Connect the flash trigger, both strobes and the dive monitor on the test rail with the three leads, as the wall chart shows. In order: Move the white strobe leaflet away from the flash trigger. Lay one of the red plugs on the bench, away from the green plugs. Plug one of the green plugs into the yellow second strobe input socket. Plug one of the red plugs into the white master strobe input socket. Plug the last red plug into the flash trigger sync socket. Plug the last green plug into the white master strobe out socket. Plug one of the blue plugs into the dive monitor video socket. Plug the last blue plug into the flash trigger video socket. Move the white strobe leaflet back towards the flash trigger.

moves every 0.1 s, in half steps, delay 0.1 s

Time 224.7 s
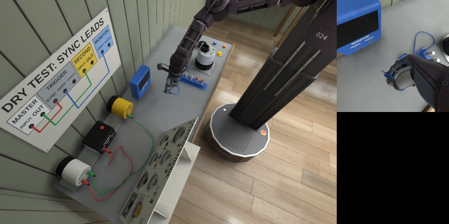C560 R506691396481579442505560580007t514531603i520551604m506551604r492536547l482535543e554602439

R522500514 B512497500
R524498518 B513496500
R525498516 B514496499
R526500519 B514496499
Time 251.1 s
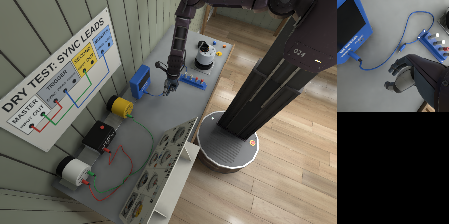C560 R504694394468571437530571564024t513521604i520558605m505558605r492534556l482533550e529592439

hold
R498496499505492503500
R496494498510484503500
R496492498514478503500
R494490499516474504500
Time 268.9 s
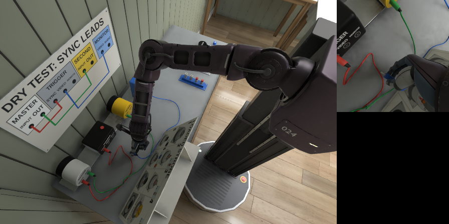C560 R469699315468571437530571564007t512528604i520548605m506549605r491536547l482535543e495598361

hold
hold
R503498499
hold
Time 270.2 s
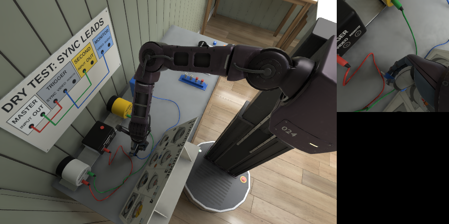C560 R469700315468571437530570564007t513529604i520548605m506549605r491536547l482535543e495599361

R485500506
R467500514
R452500521500502500500
R442500527
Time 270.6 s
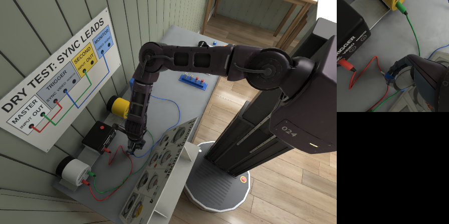C560 R464700317468571437530570564007t513529604i520548605m506549605r491536547l482535543e494599360

R442500527
R451500523
R463498518500500500500
R472498514
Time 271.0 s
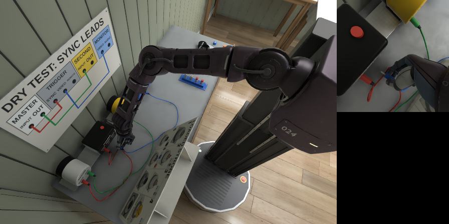C560 R452700322468571437531571564007t513529604i520548605m506549605r491536547l482535543e494601359

R482498508
R491498504
hold
R500500500
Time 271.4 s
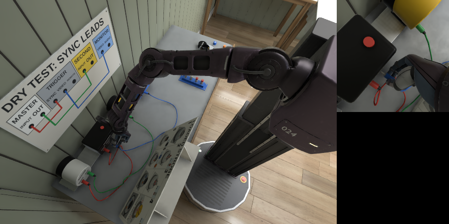C560 R448700324468571437531571564007t513529604i520548605m506549605r491536547l482535543e495602358

hold
hold
R499498502
R495498502
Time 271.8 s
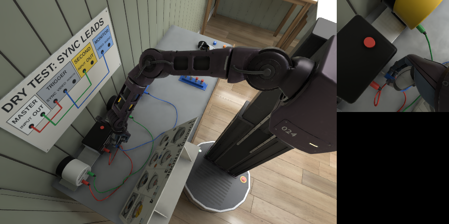C560 R448700324468571437531570564007t513529604i520548605m506549605r491536547l482535543e495603357

R495498502
R494498503
R494498503
R495498502
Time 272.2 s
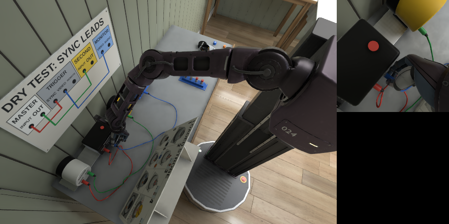C560 R446700325468571437531570564007t513529604i520549605m506549605r491536547l482535543e495603357

hold
R497498501
hold
Rt504519493i498491497m499490495
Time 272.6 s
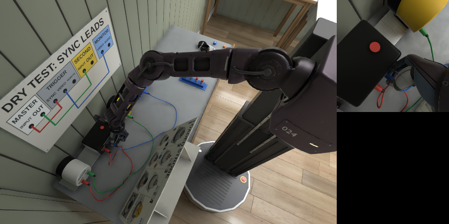C560 R445700326468571437531570564007t513529604i520549605m506549605r491536547l482535543e495604356

hold
R495498502
R492498502
R488496505
R488496505
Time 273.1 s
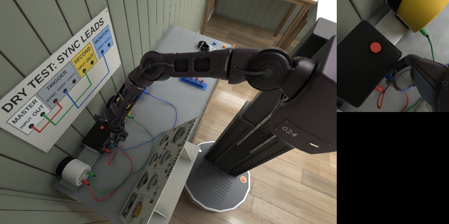C560 R445701326468571437531570564007t512529604i520549605m506549605r491536547l482535543e495604356

R491498504
hold
hold
R498496499
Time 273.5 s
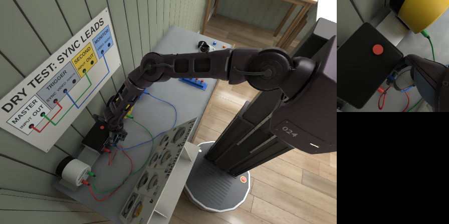C560 R444701326468571437531570564007t512529604i520549605m506549605r491536547l482535543e495605356

R502496496t505515495i499493497m499492496
R502498496t501505499i499497499m499497499
R501498498t499499500i500501500m500501500
Rt499497500i500503500m500503500
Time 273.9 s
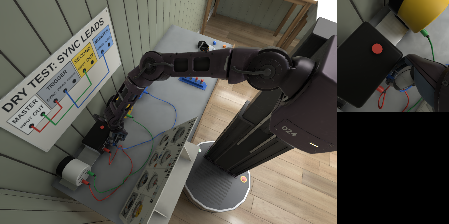C560 R444701326468571437531570564009t513527604i520549605m506549605r491536547l482535543e495604356

Rt499496500i500505500m501505500
hold
Rt500498500i500504500m500503500r500500501l500500501
Rr500498503l500499504
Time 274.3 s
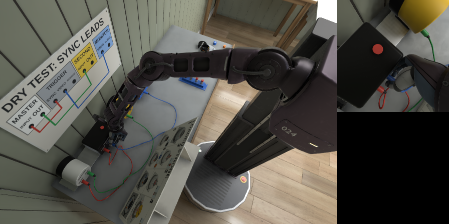C560 R444700326468571437531570564017t512524604i520553605m506554605r491536547l482535543e495604356

Rm499501500r500498505
Rt501499500r500499503l501498503
Rr500500502l501499503
Rr500500502
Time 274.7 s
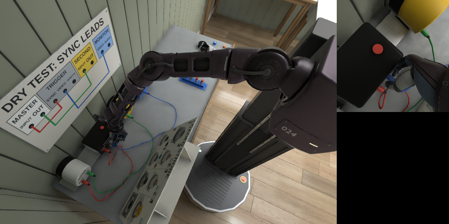C560 R444700326468571437531570564019t512523604i520555605m505555605r491534551l482533547e495604356

R504498497498502499500
R510498494495508493500r500500502l500500502
R516498491493516484500r500500502
R519498490491518479500
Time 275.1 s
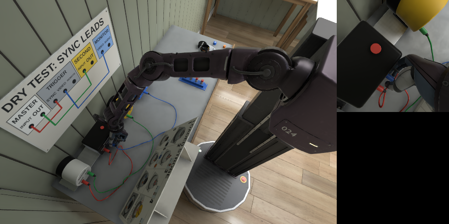C560 R445700325468571437536571561020t513523604i520555605m505555605r492534554l482533549e495604356

R520498488489520478500r500500501
R520500488489520478500r500500501
R517500489490518481500
R511498492492512489500
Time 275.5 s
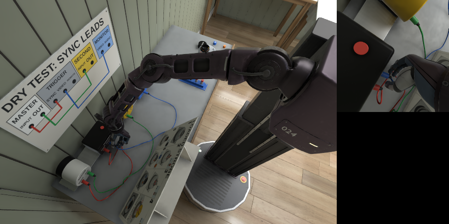C560 R449700323470571436557567547020t513523604i520555605m505555605r492534555l482533550e496607355

R506498497497504496500
hold
Rt500505500i500495500m500496500
hold
Ri500495500m500496500
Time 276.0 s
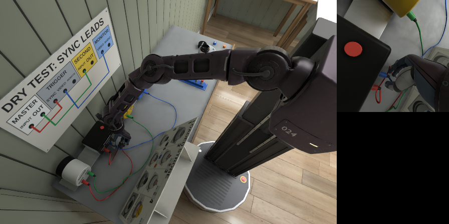C560 R450700323470571436559567545018t513523604i520555605m505554605r492534555l482533550e496607355

Rt500504500i499495500m500496500
Rt500504500i500495500m500496500
Rt500504500i500495500m500496500
Rt500505500i500499500m500496500
